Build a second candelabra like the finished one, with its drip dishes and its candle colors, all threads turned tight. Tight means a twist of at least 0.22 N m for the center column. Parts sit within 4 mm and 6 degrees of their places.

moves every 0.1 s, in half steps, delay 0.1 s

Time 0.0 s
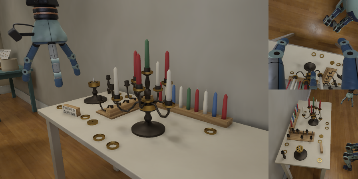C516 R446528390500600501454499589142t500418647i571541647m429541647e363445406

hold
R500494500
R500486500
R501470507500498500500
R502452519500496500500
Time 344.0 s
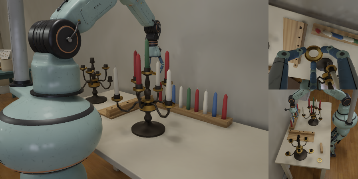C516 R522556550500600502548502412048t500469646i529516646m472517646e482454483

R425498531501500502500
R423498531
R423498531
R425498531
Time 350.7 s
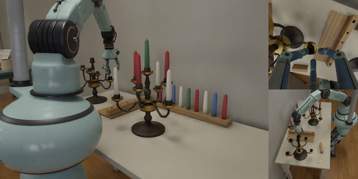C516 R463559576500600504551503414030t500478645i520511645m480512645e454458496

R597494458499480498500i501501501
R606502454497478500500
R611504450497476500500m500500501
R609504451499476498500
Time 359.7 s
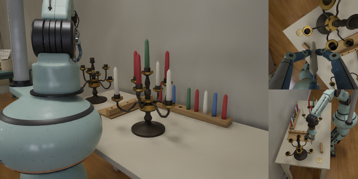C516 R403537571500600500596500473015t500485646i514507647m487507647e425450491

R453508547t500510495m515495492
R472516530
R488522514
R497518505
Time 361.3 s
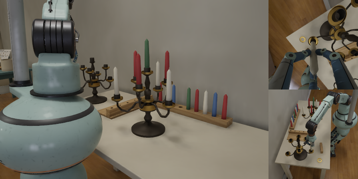C516 R397543577500600501596500473015t500485646i514507647m487508647e421460496

R500506500
R500508500
R500508500
R499510498
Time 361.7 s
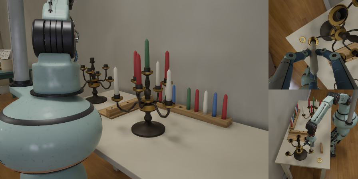C516 R397545577500600501596500473015t500485646i514507647m487508647e421460496

R496510498i485494492
R495510497
R495508497
R495508497
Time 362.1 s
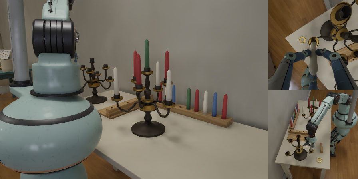C516 R397547577500600501596500473015t500485646i514508646m487508647e421461496

R496510498
R496512498
R497510500
R499508498
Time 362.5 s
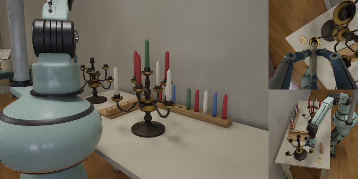C516 R396549577500600501596500473015t500485646i513508646m487508647e420461497

R500506500
R500506500
R500500500
hold
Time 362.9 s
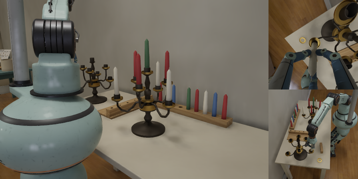C516 R396550577500600501596500473015t500485646i513508646m487508647e420462497

hold
R499498498i486492493m516494492
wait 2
Rt500505497i492496496m509497496
Rt500501500i499500500m501500500
Rt500498500i501501500m498501500
Rt500496500i503502500m497502500
Rt500492500i506503499m492504499
Ri507503499
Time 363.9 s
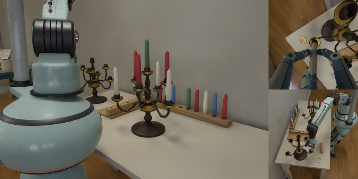C516 R396549576500600501596500473021t500482646i517510647m484509647e420462497

Ri505502500m495503500
Ri502501500
R500496500t500499500
R500488500
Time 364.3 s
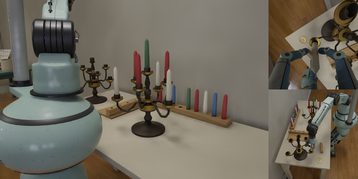C516 R396549576500600501596500473033t500476646i522512646m479512647e420461497

R500476500
R500460500
R500444500
R500428500
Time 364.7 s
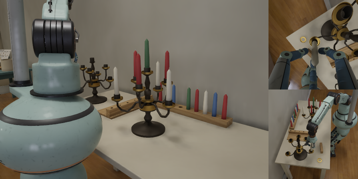C516 R396543576500600501596500473033t500476646i522512646m478512647e421458495

R507426499
R521428494499504498500
R540442486497508500500
R564454477498512501500
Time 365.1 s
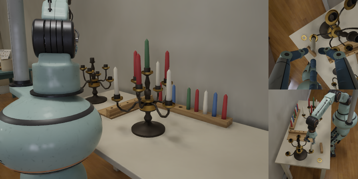C516 R399527575500600501596500471033t500476646i522512646m478512647e423452492

R587466469500516500500
R607476461500518500500
R614484457500520500500
R619486456499522498500
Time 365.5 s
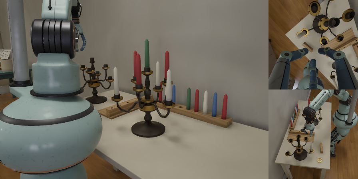C516 R419521568499600501592501460033t500476646i522512646m478513647e435439483

R622484457497522500500
R622484457497522500500
R616492459499520498500
R604504463499518498500
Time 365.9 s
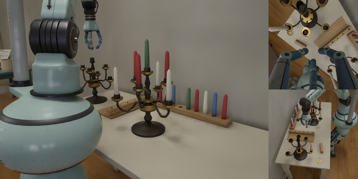C516 R445517559499600500584501445033t500476646i522512646m478513647e446431474

R585516468499516498500
R561526477499512498500
R538530487500506500500
R518532493
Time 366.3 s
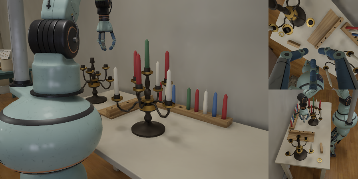C516 R461522553499600500578500437033t500476646i522512646m478513647e452430472

R506524498499502498500
R500510500
R498502501
hold
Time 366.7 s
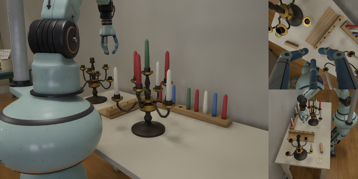C516 R463526552500600499577500436033t500476646i522512646m478513647e453431473

hold
B500498500
B501492500
B502484501
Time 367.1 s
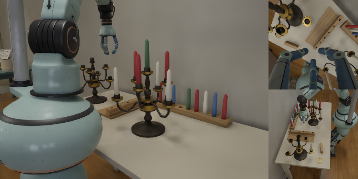C516 R463526552500600499577499436033t500476646i522512646m478513647e454431472

B503477502
B503473502
B503474501
B502479501
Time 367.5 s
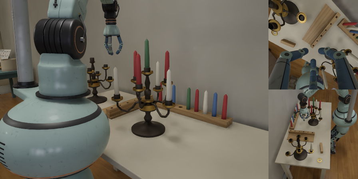C516 R472526544500600499577500436033t500476646i522512646m478513647e462431465

B501488501
hold
hold
hold
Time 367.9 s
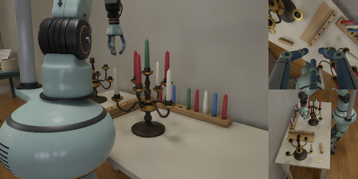C516 R474526542500600499577500437033t500476646i522512646m478513647e464431463

hold
hold
hold
hold
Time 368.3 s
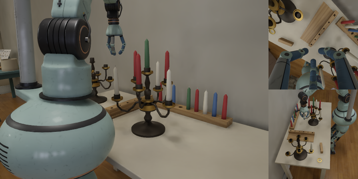C516 R474526543500600499577500437033t500476646i522512646m478513647e464431463

R500492500
R502484499
R513480494500498500500
R528482490
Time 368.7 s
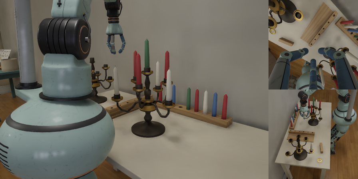C516 R475523542500600499578500437033t500476646i522512646m478513647e464430462

R550490483500496500500
R574498477500492500500
R593508469500490500500
R607516464500490500500
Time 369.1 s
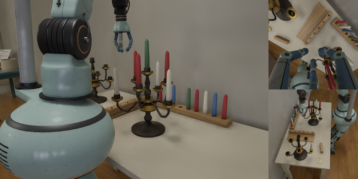C516 R490522537500600500581500441033t500476646i522512646m478513647e470429459

R616518459499488498500
R618516459499488498500
R617516460500488500500
R617518460500488500500
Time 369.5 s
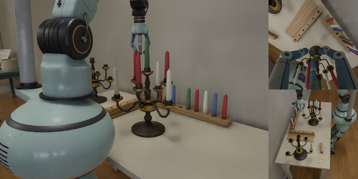C516 R515526528499600500586501449033t500476646i522512646m478513647e480430457

R612524461499490498500
R614530463500490497500
R609540464500488497500
R608546462499488498500
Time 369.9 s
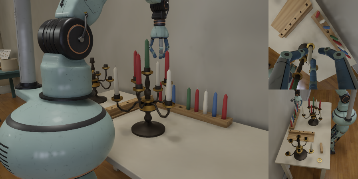C516 R540532520500600500590500456033t500476646i522512646m478513647e492436457

R605550465500488500500
R605554465502488499500
R605556465500488497500
R605558465499488498500
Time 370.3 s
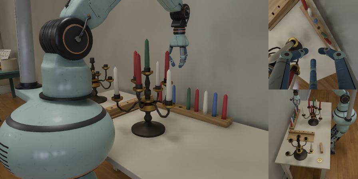C516 R563544512499600500593500464033t500476646i522512646m478513647e506447457

R605558465500490500500
R601558466502490499500
R586558470500490497500
R567558478500492497500
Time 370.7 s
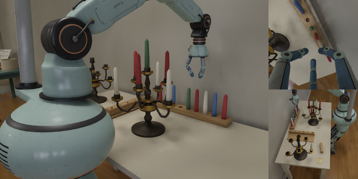C516 R584556505499600500596501472033t500476646i522512646m478513647e519463457

R544554485
R527544492502498499500
R513532497
R503520500
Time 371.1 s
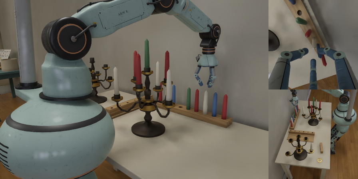C516 R591566503499600500597501474033t500476646i522512646m478513647e524473457

R498510501
hold
hold
hold
R500508503
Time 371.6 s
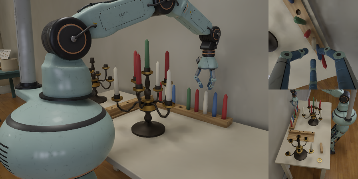C516 R591568503500600500597500474033t500476646i522512646m478513647e524473457

R499518506
R499538508
R502554509
R501568504
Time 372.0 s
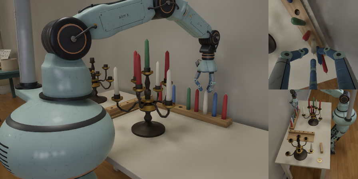C516 R591575504500600500597500474033t500476646i522512646m478513647e526479458

R498566501
R500552500
R500534500
R500516500
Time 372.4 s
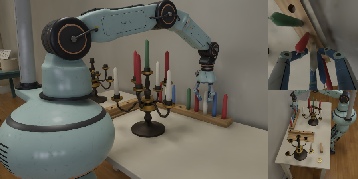C516 R591587504500600500597500474033t500476646i522512646m478513647e527487459

R500504500499498498500
R500500500
R500500500500500500500t500504501i497498501m505497500
hold
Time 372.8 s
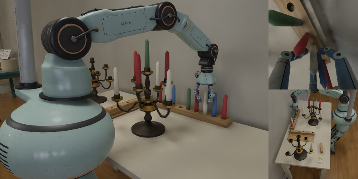C516 R591587504500600500597500475032t500476646i521512646m479512647e527487460

Rt500504500i496498500
Rt500506500i495497500m505497500
Rt500506500i495497500m505497500
Rt500505500i495497500m505497500
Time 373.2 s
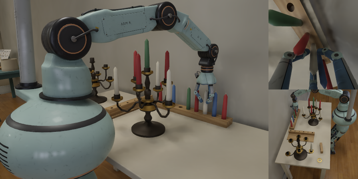C516 R591587504500600500597500475019t500483647i516509647m485509647e527487459

Rt500506500i495497500m505497500
Rt500503499i496498498m505497498
Rt500507496i491495494m510494494
Rt500510494i486492491m515491490
R500496500t500511494i485492492
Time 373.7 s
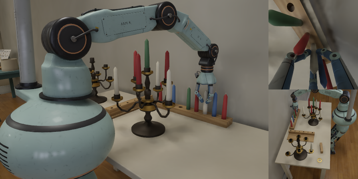C516 R591587504500600500597500475015t500485647i515508647m487507647e527487459

R500488500i486492493m514493492
R500476500
R500460500
R500450500
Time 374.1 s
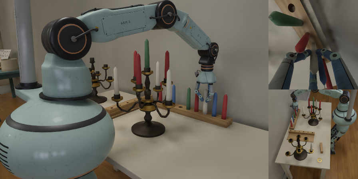C516 R591584504500600500597500475015t500486646i514508647m487507647e526483459

R500450500
R500458500
R500468500
R500482500
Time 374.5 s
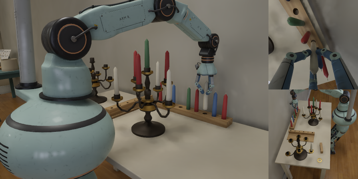C516 R591574504500600500597500475015t500486646i514508647m487507647e525478458

hold
hold
hold
R500494500
R500484500
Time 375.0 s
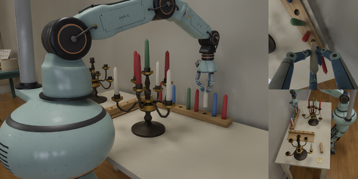C516 R591572504500600500597500475015t500486646i514508647m487507647e525477458

R500464500
R500444500
R498420501
R494406505
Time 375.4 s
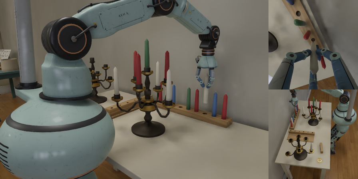C516 R591563504500600500597500475015t500486646i514508647m487507647e523471457

R477410513500502500500
R459420522
R435444534
R415466545
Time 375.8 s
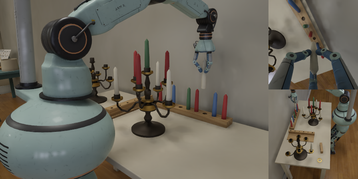C516 R584544508501600500597499474014t500486646i514508647m487507647e516458457

R402480553
R393488558
R388492559
R388494559
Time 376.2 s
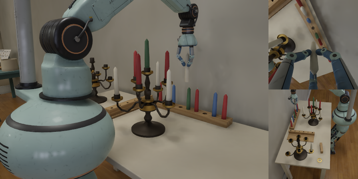C516 R562540520501600500597499474014t500486646i514508647m487507647e503449461

R391494559
R391492559501502502500i486492492m515494492
R389492560
R390494557
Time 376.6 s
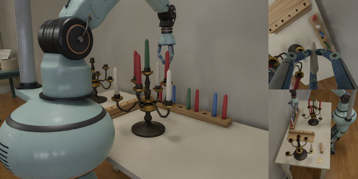C516 R538539533501600500596499473014t500486646i515508647m487507647e492444466

R390494557
R391492559
R389492560
R389494560
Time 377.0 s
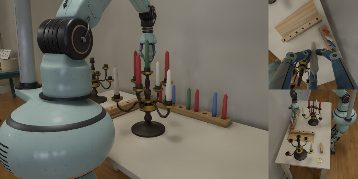C516 R514537546500600500596500473014t500486646i515508647m487508647e481444472

R391494559500502500500
R388494559
R387494560
R389494560
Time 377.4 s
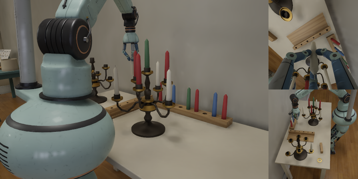C516 R490536558501600500596499472014t500486646i515508647m487508647e470448479

R394496556
R403500552501502502500
R420508544
R439514533
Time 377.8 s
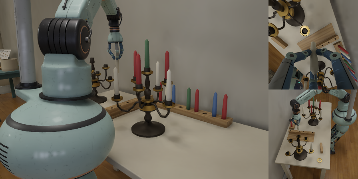C516 R467536570500600500596499471014t500486646i515508647m487508647e460457487

R464520519
R482522509
R494518502
R498512501
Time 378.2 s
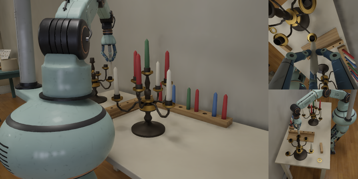C516 R460540574500600500596500471014t500486646i515508647m487508647e458461489

R501506502
hold
R502500499
hold
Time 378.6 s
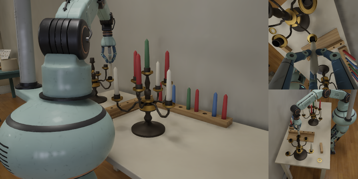C516 R460541574500600500596500471014t500486646i515508647m487508647e458462489

hold
hold
R498500504
R495500509
R493502511
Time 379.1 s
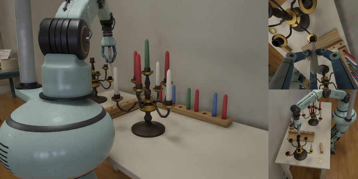C516 R460541575500600500596500471014t500486646i515508647m487508647e457463490

R495502509
R495502509
R497504505i485493492m514493492
R498508501
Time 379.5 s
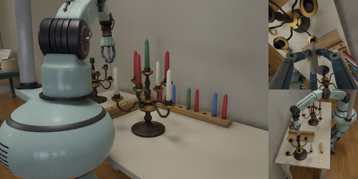C516 R459541577500600500596500471014t500486646i515508647m487508647e457465491

R500508500
R500506500
R500506500
R500508500
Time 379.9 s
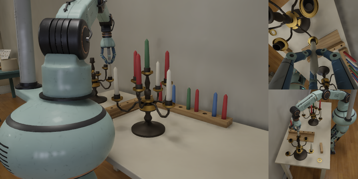C516 R459543577500600500596500471014t500486646i514508646m487508647e457466491

R500508500
R500510500
R502510499
R505510496
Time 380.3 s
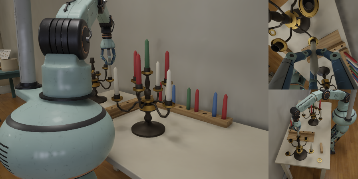C516 R459545577500600500596500471014t500486646i514508646m487508647e457467492

R505510496
R503510495
R502510496
R502510499
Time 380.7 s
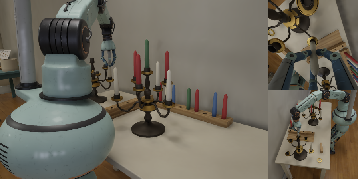C516 R460547576500600500596500471014t500486646i514509646m487508647e457466491

R502510499
R502508499
R499506498
R499506498
